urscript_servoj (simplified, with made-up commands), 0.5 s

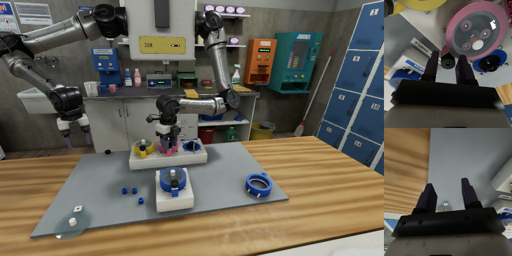R joints 36 71 -79 121 53 -66 31, 316 -353 151, 0 0 -100, -42 91 0, 50. L joints 24 14 -66 104 28 -101 107, 331 -2 118, 0 0 -100, -62 78 0, 36. Torso joints 574. Base. Camera 1000 -38 504, -89 18 -42, 19 98 2
right: servoj([0.6320, 1.2431, -1.3731, 2.1082, 0.9290, -1.1445, 0.5412])
right: rq_move(118)
left: servoj([0.4140, 0.2400, -1.1469, 1.8187, 0.4832, -1.7581, 1.8753])
left: rq_move(157)
set_torso([0.574])
set_base([0.000, 0.000, 0.0000])

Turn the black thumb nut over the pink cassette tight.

left: servoj([0.3327, 0.2003, -1.0462, 1.8181, 0.4020, -1.8001, 2.1980])
set_base([0.000, 0.000, -0.0001])
